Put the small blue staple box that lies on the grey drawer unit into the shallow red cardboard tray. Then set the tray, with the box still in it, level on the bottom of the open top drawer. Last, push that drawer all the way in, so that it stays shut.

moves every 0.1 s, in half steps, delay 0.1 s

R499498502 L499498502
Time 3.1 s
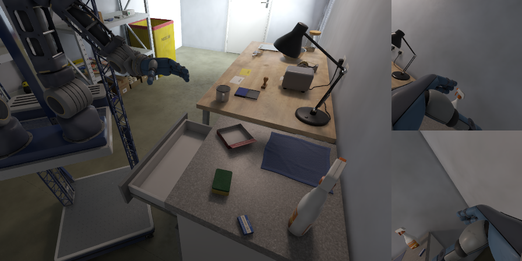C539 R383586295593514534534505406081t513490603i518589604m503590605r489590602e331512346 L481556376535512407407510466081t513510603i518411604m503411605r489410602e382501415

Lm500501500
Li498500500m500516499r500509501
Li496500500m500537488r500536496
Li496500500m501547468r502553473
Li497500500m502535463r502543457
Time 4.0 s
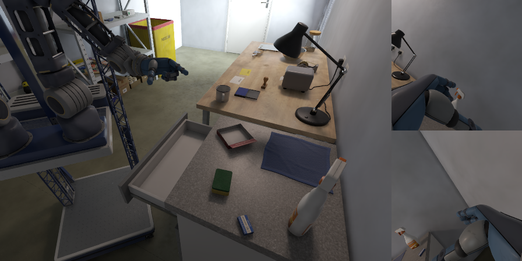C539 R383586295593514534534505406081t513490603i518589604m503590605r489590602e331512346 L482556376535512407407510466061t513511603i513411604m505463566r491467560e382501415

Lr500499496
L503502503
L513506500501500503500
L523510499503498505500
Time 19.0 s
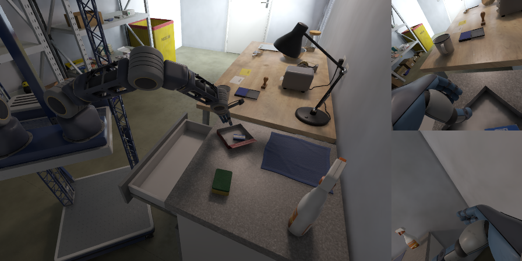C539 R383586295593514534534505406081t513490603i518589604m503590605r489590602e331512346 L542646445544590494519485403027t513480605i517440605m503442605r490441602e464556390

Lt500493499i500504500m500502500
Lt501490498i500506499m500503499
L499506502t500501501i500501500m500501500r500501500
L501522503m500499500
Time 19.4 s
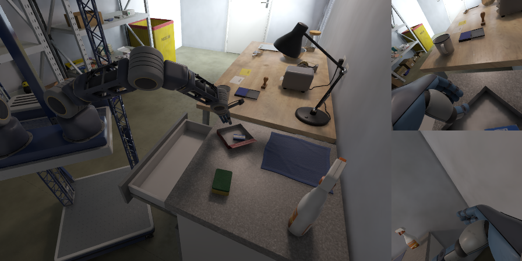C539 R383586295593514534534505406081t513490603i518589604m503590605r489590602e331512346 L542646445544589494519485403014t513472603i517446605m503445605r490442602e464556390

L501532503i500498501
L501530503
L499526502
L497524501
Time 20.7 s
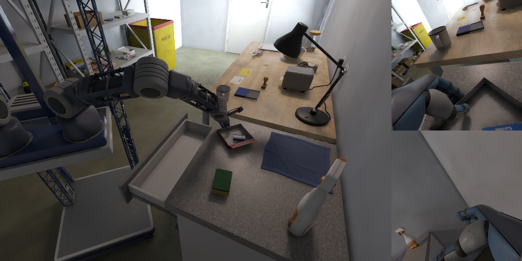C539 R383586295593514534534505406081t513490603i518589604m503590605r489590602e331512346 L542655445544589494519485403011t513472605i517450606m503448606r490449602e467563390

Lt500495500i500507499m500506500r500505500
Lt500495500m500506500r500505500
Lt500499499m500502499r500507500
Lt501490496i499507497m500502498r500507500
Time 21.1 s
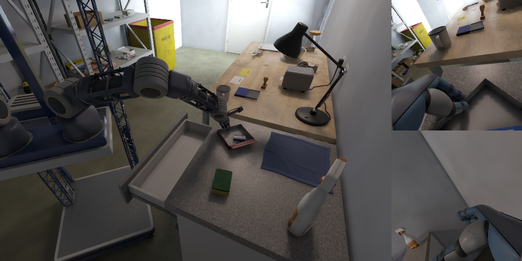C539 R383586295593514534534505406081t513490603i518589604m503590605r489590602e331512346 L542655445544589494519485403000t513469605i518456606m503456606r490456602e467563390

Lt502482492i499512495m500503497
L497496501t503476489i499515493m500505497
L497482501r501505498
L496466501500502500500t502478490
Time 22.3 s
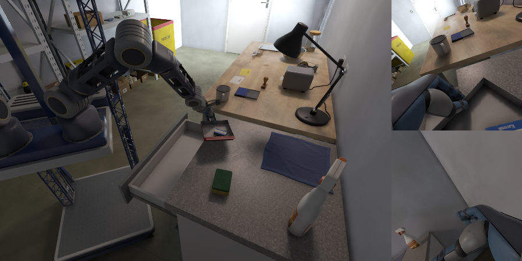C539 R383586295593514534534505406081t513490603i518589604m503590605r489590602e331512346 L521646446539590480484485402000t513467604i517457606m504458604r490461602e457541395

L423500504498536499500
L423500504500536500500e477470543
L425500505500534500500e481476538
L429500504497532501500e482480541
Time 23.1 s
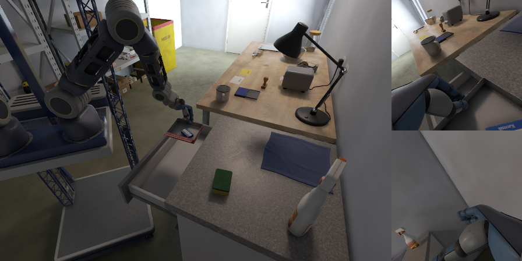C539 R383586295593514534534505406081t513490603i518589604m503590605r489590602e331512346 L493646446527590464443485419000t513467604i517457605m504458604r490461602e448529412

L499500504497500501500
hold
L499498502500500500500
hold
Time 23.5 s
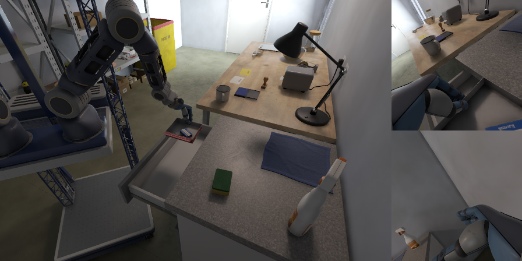C539 R383586295593514534534505406081t513490603i518589604m503590605r489590602e331512345 L492646446526589464443484419000t513467604i517457606m504458604r490461602e448528413

hold
hold
hold
L499498504
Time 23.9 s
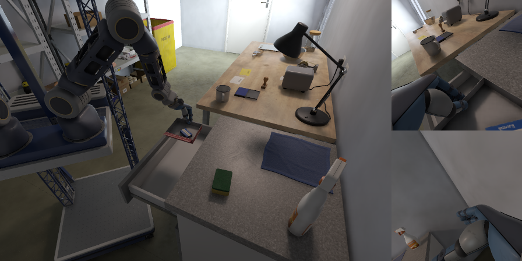C539 R383586295593514534534505406081t513490603i518589604m503590605r489590602e331512345 L493646446526590464443484419000t513467604i517457606m504458604r490461602e448528413

hold
hold
hold
L499516504499502497500
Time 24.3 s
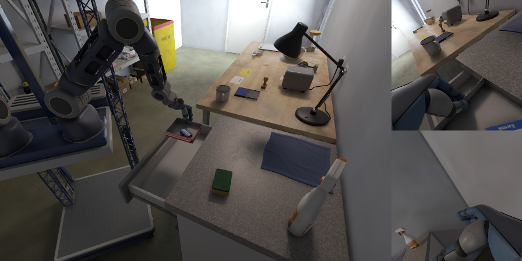C539 R383586295593514534534505406081t513490603i518589604m503590605r489590602e331512346 L493646446526590464443484419000t513467604i517457606m504458604r490461602e448528413

L499536504499506496500
L499556504498508493500
L500566506499508491500
L498576506498506493500
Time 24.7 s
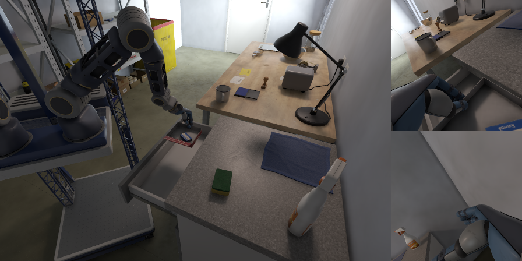C539 R383586295593514534534505406081t513490603i518589604m503590605r489590602e331512345 L493655447528588462439486422000t513467604i517457606m504458604r490461602e454535414

L499580504499504496500t501478490i499514494r501504498e553588507
L499582502e546588502
L500580500e537584502
L502574501e530578504
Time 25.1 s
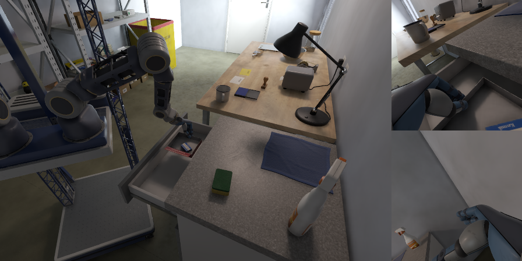C539 R383586295593514534534505406081t513490603i518589604m503590605r489590602e331512346 L493673447529588461437487424000t513467604i517456606m504458604r490461602e465553416

L504566499e524570504
L507556498e517560499
L507546498
L505534497
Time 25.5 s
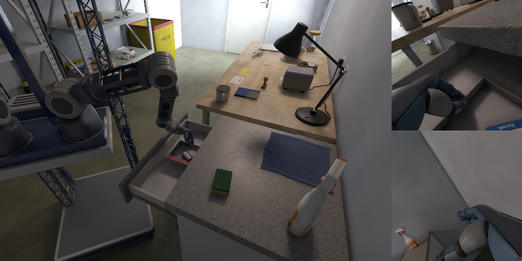C539 R383586295593514534534505406081t513490603i518589604m503590605r489590602e331512346 L494687447529587461437488424000t513467604i517456606m504458604r490461602e471568417

L503522499
L502510501
L499502502
hold
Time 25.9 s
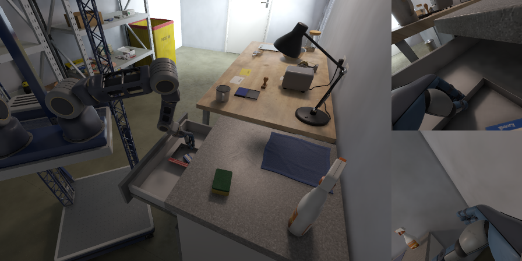C539 R383586295593514534534505406081t513490603i518589604m503590605r489590602e331512346 L495691446529588462437488424000t513467604i517457606m504458604r490461602e472574417

hold
Lt500489495i500507497m500501499r500502499
Lt499500500i500501500m500501500r500501500
Lt500502500i500498500m500498500r500498500
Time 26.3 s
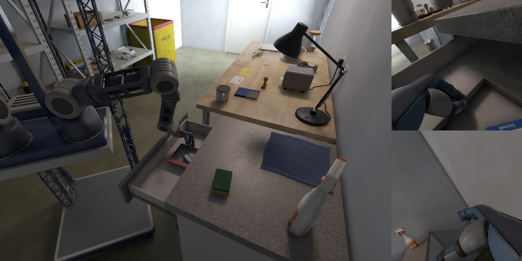C539 R383586295593514534534505406081t513490603i518589604m503590605r489590602e331513346 L495691446529587462437488424000t514468604i518457606m504458603r490462602e472574417

Lt500503500i500494501m500495501r500496500
Lt500509500i500487499m500492501r500485500
Lt499511499i500484498m500488501r500477501
Lt499507500i500488499r499480500
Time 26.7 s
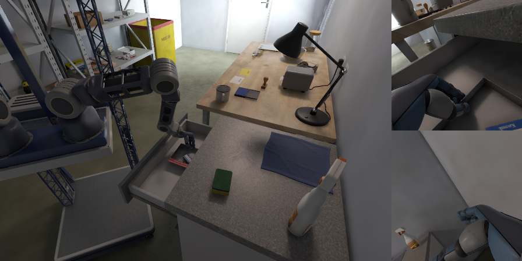C539 R383586295593514534534505406081t513490603i518589604m503590605r489590602e331513346 L495691446529588461437487424011t513474605i518449607m504452604r490455600e472574417

Lt499502500i500496500r500485501
Li500501500r500488501
Lr500490502
L499488502m499499501
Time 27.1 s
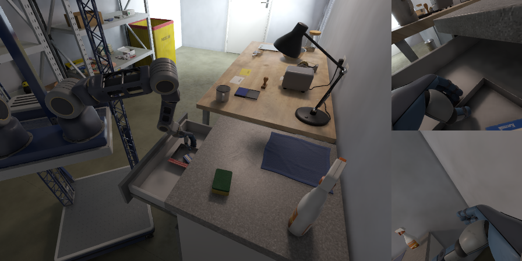C539 R383586295593514534534505406081t513490603i518589604m503590605r489590602e331512346 L495691446529588462437488424023t512479604i517442605m504444605r490442600e472574416

L499466502
L496440505499500496500r499500501
L488418511498496493500r499506501
L482406517496494488500r500507500e473420512
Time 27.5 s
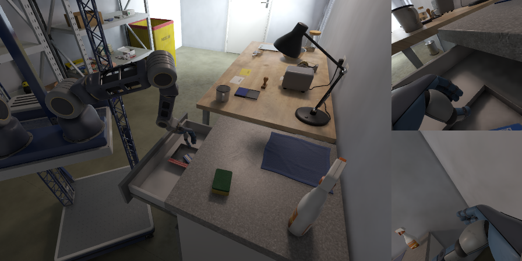C539 R383586295593514534534505406081t513490603i518589604m503590605r489590602e331513346 L495682447531587462437489423023t512478604i517443605m503443606r490436602e470567417

L477400520494492485500r500505500e466420514
L463410530495488484500r500503500
L445430545494486479500
L431458562493486477500
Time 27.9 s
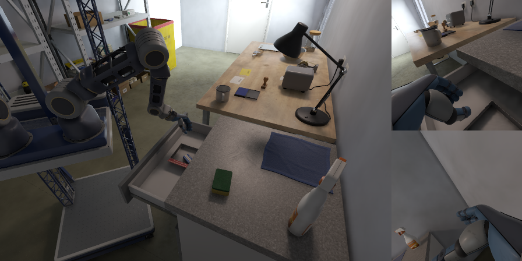C539 R383586295593514534534505406081t513490603i518589604m503590605r489590602e331513346 L489663452543582462442493419023t512478604i517443605m503443606r489442602e463551420

L422484569493486477500
L418500570493486477500
L417506572493486477500
L423518567492486479500e485570602
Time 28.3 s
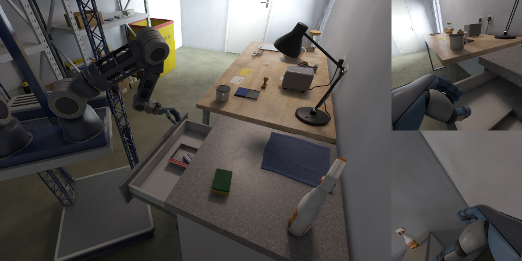C539 R383586295593514534534505406081t513490603i518589604m503590605r489590602e331513346 L473659466561571463450498413023t512478604i517443605m503443606r489443602e460554439

L434534558494488481500e482582593
L455554540496492486500e486586573
L482570517
L501570503
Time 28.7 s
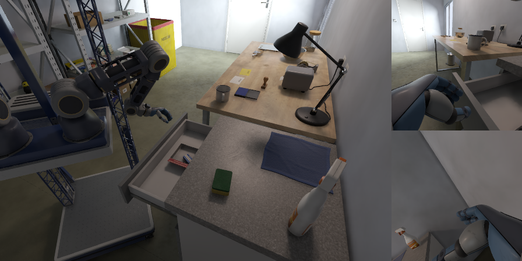C539 R383586295593514534534505406081t513490603i518589604m503590605r489590602e331512346 L461668477571562466457500410023t512478604i517443605m503443606r489443602e457571459

L504558499500498500500
L502538501
L500516500
hold
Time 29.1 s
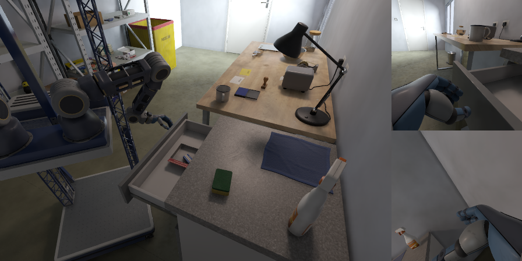C539 R383586295593514534534505406081t513490603i518589604m503590605r489590602e331512346 L462679477571561466457500410023t512478604i517443605m503443606r489443602e457583463

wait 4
L500498500
hold
hold
L499500502
L502500501
L515500494
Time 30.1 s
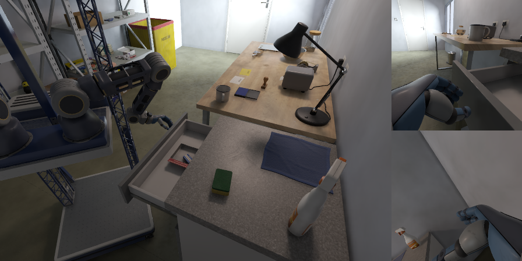C539 R383586295593514534534505406081t513490603i518589604m503590605r489590602e331512346 L462679476571562467457500410023t512478604i517443605m503443606r489443602e457583462

L530500487
L547500480
L559500473498498499500
L581500459497500497500i501499501
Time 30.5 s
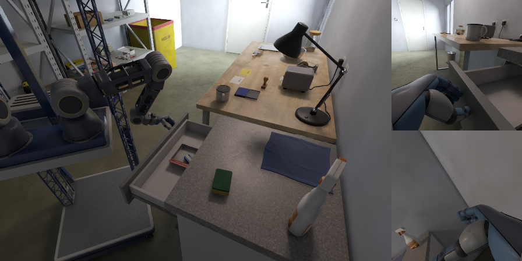C539 R383586295593514534534505406081t513490603i518589604m503590605r489590602e331512346 L469679474572562467458500409022t512478604i517445604m503443606r489443602e459582459

L590500456497498495500
L593500455i501498501e528482442
L593500455499498496500i501498501
L593500455499498496500i501498501
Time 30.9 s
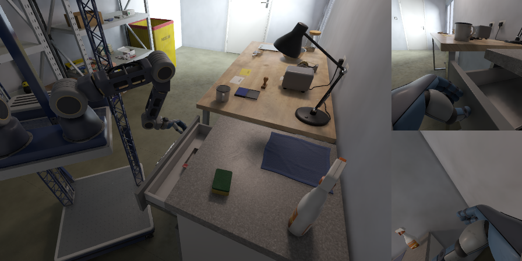C539 R383586295593514534534505406081t513490603i518589604m503590605r489590602e331512346 L487679465574560468460500408022t512478604i517445605m503443606r489443602e464577449

L592498457497498495500
L592498457i501497501
L590498458499498497500
L582498462499498497500
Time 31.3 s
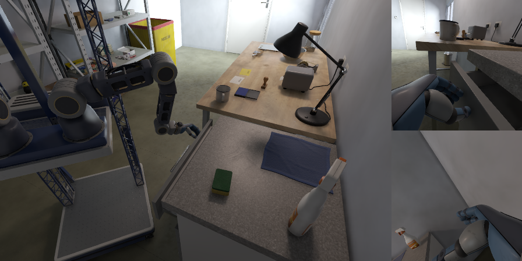C539 R383586295593514534534505406081t513490603i518589604m503590605r489590602e331512346 L506679456576557468461500408022t512478604i518445605m503443606r489443602e467575440

L569498468
L559498473i501497500
L549498478
L539498483i501496500
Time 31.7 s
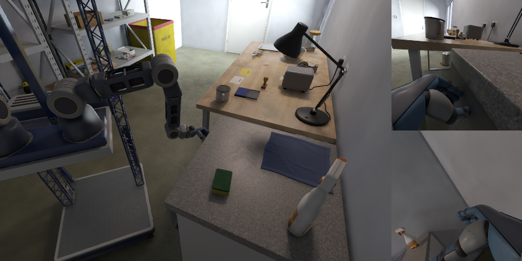C539 R383586295593514534534505406081t513490603i518589604m503590605r489590602e331512346 L520679449576557469462500407022t512478604i518444605m503443606r489443602e469575432

L527498488
L513498494i499501500
Li499502500
hold
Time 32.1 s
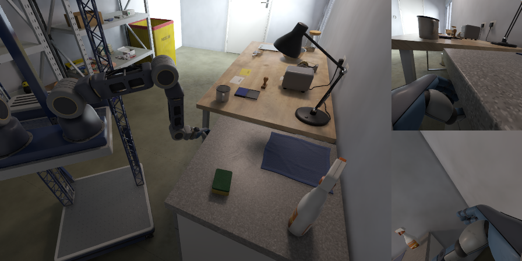C539 R383586295593514534534505406081t513490603i518589604m503590605r489590602e331512346 L525678447577556469463500407023t512478604i517442605m503443606r489443602e470575430

Li500502500
L498500499t500506500i500495500m500494499r500494500
L483498507t500518500i500481500m500486500r500484500
L463496517t500529500i501466498m500471500r500472500
L444488528t500526499i500475499m500475501r500475500
L437482532i500490499m500482499r500484499
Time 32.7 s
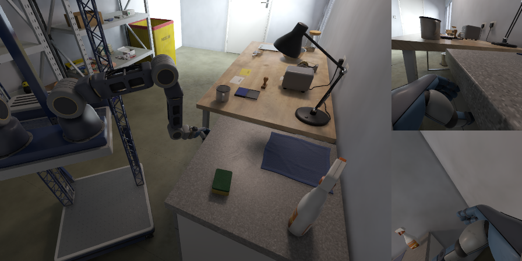C539 R383586295593514534534505406081t513490603i518589604m503590605r489590602e331512346 L521678448576556469462500407056t512494605i518423606m503428606r489427603e470574431

L436472534i500499500r500493499
L440464529
L445458526
L452458524
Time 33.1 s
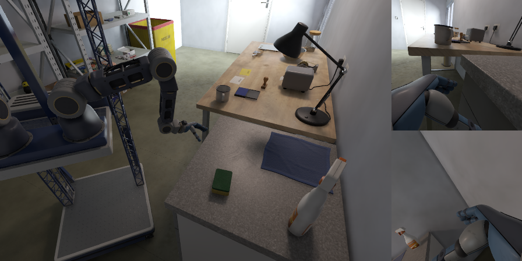C539 R383586295593514534534505406081t513490603i518589604m503590605r489590602e331512346 L508673455576557469462500407081t512510603i518412605m503410605r489410602e467569437

L460464520
L470474515
L482484509
hold
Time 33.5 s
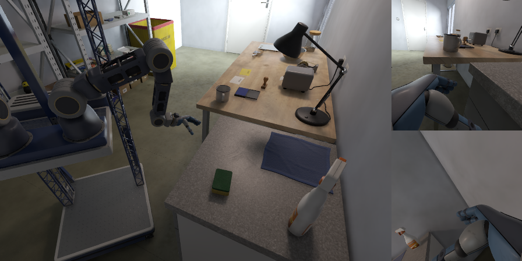C539 R383586295593514534534505406081t513490603i518589604m503590605r489590602e331512346 L500666459576556469462500407081t512510603i518411604m503410605r489410602e464562441

hold
hold
hold
hold
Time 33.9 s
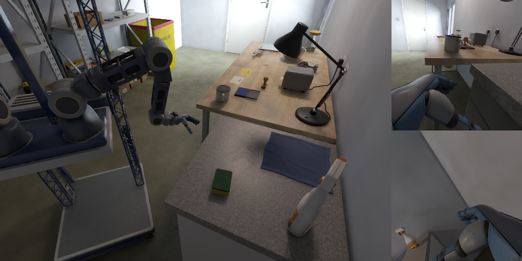C539 R383586295593514534534505406081t513490603i518589604m503590605r489590602e331512346 L499665459576556469462500407081t512510603i518411604m503410605r489410602e463562441

hold
hold
hold
hold
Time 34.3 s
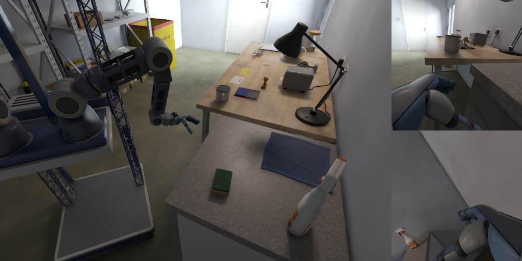C539 R383586295593514534534505406081t513490603i518589604m503590605r489590602e331512346 L499665459576556469462500407081t512510603i518411604m503410605r489410602e463562441

done
